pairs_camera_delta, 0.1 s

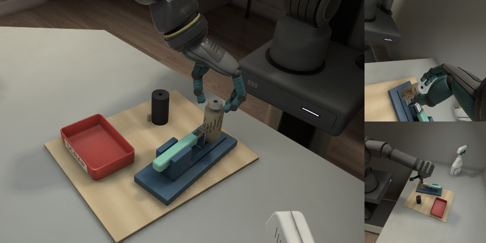R 53 -34 643, -6 76 65, 95 24 -19, 31, tips 13 18 104, 21 62 105, 5 61 105. Camera 1259, 6 -76 -65

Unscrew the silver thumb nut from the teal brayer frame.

position x=+0 y=+0 z=+0 grip=+3 thumb thumb_x=+0 thumb_y=-1 thumb_z=+0 index index_x=-1 index_y=+1 index_z=+0 middle middle_x=+0 middle_y=+1 middle_z=+1
